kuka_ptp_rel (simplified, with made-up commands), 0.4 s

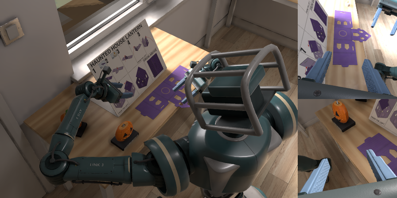R joints 34 39 -30 116 -87 77 -39, 403 -67 147, -1 82 -57, 100 1 -1, 70. L joints 88 67 -84 107 -53 51 -48, 476 165 219, 21 -79 -58, -97 -25 0, 58. Torso joints 310. Base. Camera -305 446 1139, 58 -29 -76, -44 -90 1

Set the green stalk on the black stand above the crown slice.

R: PTP_REL {A1 0.01, A2 0.01, A3 -0.01, A4 0.15, A5 -0.07, A6 -0.01, A7 0.13}
L: PTP_REL {A1 0.00, A2 0.14, A3 0.03, A4 0.12, A5 0.04, A6 -0.01, A7 -0.04}
SET_base({forward 36.7, left -30.6, turn_left -1.84})
